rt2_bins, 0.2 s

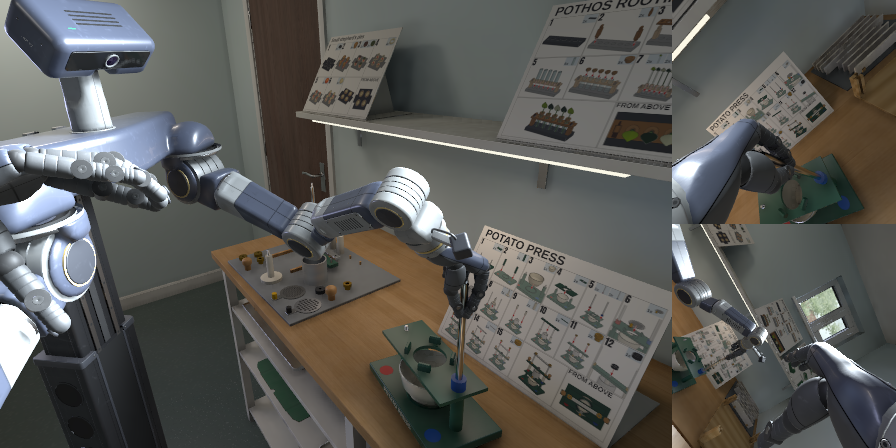R 321 -363 538, 67 23 -71, 36 73 58, 96, tips 15 -12 123, 21 106 124, 4 106 125, -13 107 122, -28 104 102. L 644 -16 281, -1 0 -100, -83 -56 1, 0, tips 16 -41 124, 22 -49 124, 7 -61 125, -10 -41 61, -21 -40 56. Base. Camera 568 -629 675, -19 91 -37, 98 18 -6

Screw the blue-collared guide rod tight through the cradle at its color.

0 127 129 128 128 128 128 0 128 128 128 128 128 128 128 128 128 128 128 128 128 128 128 127 129 127 127 128 44 255 128 128 128 128 128 128 128 129 128 128 128 126 128 128 127 128 128 128
